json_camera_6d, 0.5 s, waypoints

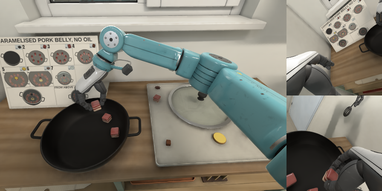R -166 31 451, 1 75 66, -90 30 -33, 23, tips 15 27 124, 22 65 125, 4 66 125. L -414 120 127, -1 75 66, 43 60 -68, 96, tips 15 12 123, 21 -106 124, 4 -106 125. Base. Head -26 42. Camera 438, 0 -75 -66
{"right": {"position": [-0.166, 0.031, 0.451], "rotation": [0.444, 0.586, -0.677, -0.896, 0.296, -0.332], "gripper": 0.023, "thumb": [0.015, 0.027, 0.124], "index": [0.022, 0.065, 0.125], "middle": [0.004, 0.066, 0.125]}, "left": {"position": [-0.414, 0.120, 0.127], "rotation": [0.901, -0.282, 0.328, 0.433, 0.597, -0.675], "gripper": 0.096, "thumb": [0.015, 0.012, 0.123], "index": [0.021, -0.106, 0.124], "middle": [0.004, -0.106, 0.125]}, "base": [0.000, 0.000, 0.000], "head": [-0.447, 0.725]}

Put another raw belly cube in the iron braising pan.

{"right": {"position": [-0.230, 0.038, 0.476], "rotation": [0.525, 0.569, -0.632, -0.851, 0.348, -0.394], "gripper": 0.009, "thumb": [0.016, 0.040, 0.121], "index": [0.021, 0.056, 0.123], "middle": [0.004, 0.062, 0.124]}, "left": {"position": [-0.414, 0.121, 0.127], "rotation": [0.902, -0.287, 0.323, 0.432, 0.598, -0.675], "gripper": 0.096, "thumb": [0.015, 0.012, 0.123], "index": [0.021, -0.106, 0.124], "middle": [0.004, -0.106, 0.125]}, "base": [0.000, -0.001, 0.000], "head": [-0.444, 0.726]}
